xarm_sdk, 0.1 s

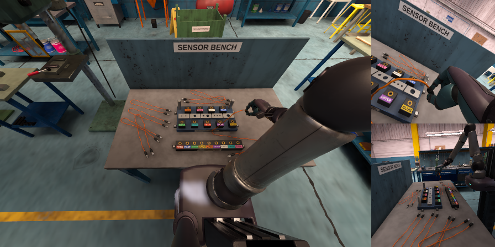R 444 -197 214, 29 20 -94, 96 0 30, 3, tips 15 35 124, 16 60 125, 6 45 63, -11 43 56, -22 42 51. Base. Head 0 57. Camera 11 153 763, 54 0 -84, 0 -100 0
arm.set_servo_cartesian([443.8, -197.4, 213.5, 162.4, -10.8, 93.3])
arm.set_gripper_position(25)
arm.move_thumb(14.6, 34.7, 124.1)
arm.move_index(15.6, 60.2, 125.1)
arm.move_middle(6.4, 45.0, 62.9)
arm.move_ring(-10.6, 43.0, 55.9)
arm.move_little(-21.8, 42.2, 50.9)
base.move(0.0, 0.0, 0.0)
head.move(0.0, 57.3)

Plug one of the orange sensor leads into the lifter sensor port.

arm.set_servo_cartesian([457.3, -144.4, 209.7, 165.7, -22.1, 95.4])
arm.set_gripper_position(1)
arm.move_thumb(15.7, 41.5, 122.0)
arm.move_index(16.2, 53.9, 123.0)
arm.move_middle(6.3, 45.0, 63.7)
arm.move_ring(-10.8, 43.2, 55.7)
arm.move_little(-21.8, 41.2, 50.9)
base.move(-0.1, -0.2, 0.0)
